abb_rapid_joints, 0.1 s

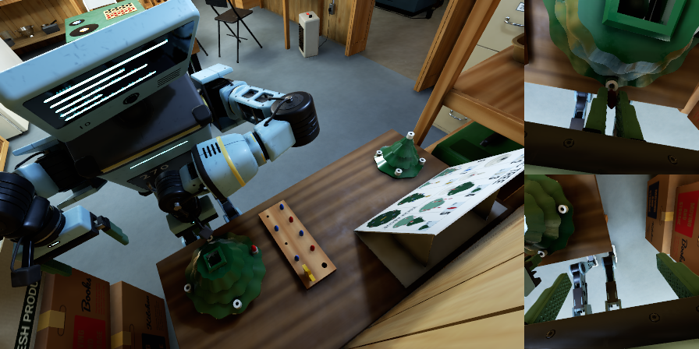R joints 154 48 -91 120 -58 99 -106, 384 -199 276, 0 0 -100, 0 -100 0, 110. L joints 136 15 -97 115 103 -82 95, 379 5 121, 0 0 -100, -5 -100 0, 12. Torso joints 353. Base. Camera 746 67 727, -58 22 -78, 51 85 -13
T_ROB_R: MoveAbsJ [154.4,48.4,-90.9,120.0,-58.3,99.4,-105.9], vmax, fine, tool0;
T_ROB_R: g_MoveTo 110.0;
T_ROB_L: MoveAbsJ [136.4,15.2,-96.7,114.8,102.6,-81.6,95.2], vmax, fine, tool0;
T_ROB_L: g_MoveTo 12.3;
Set_torso [352.6];
Set_base [0.0,0.0,0.0];

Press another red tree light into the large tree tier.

T_ROB_L: MoveAbsJ [136.4,15.4,-96.7,114.9,102.6,-81.6,95.1], vmax, fine, tool0;
T_ROB_L: g_MoveTo 0.3;
